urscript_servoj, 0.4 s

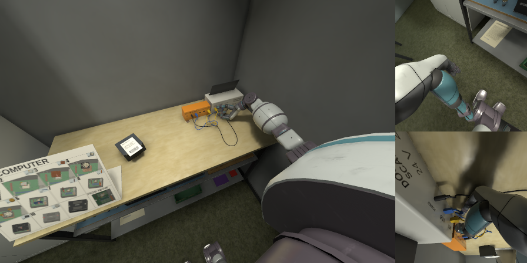R joints 30 46 1 70 88 -70 127, 730 -566 849, 79 60 -12, -23 10 -97, 13, tips 21 34 153, 23 82 155, 9 54 92. L joints -36 14 -1 132 -1 -75 77, 138 238 651, -18 -44 -88, -40 -79 47, 119, tips 21 14 152, 30 -130 154, 6 -130 154. Torso joints 524. Base. Head -31 49. Camera 149 -40 1496, 56 -33 -76, -51 -86 0
servoj([0.5176, 0.8037, 0.0154, 1.2209, 1.5337, -1.2237, 2.2081]) # right
rq_move(226) # right
set_thumb([0.021, 0.034, 0.153]) # right
set_index([0.023, 0.082, 0.155]) # right
set_middle([0.009, 0.054, 0.092]) # right
servoj([-0.6277, 0.2459, -0.0253, 2.2982, -0.0107, -1.3008, 1.3441]) # left
rq_move(0) # left
set_thumb([0.021, 0.014, 0.152]) # left
set_index([0.030, -0.130, 0.154]) # left
set_middle([0.006, -0.130, 0.154]) # left
set_torso([0.524])
set_base([0.000, 0.000, 0.0000])
set_head([-0.5350, 0.8558])

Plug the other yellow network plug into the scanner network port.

servoj([0.3969, 0.8662, 0.0942, 1.3244, 1.5643, -1.2320, 2.2353]) # right
rq_move(229) # right
set_thumb([0.021, 0.035, 0.153]) # right
set_index([0.022, 0.081, 0.155]) # right
set_thumb([0.021, 0.013, 0.152]) # left
set_base([0.000, 0.000, -0.0004])
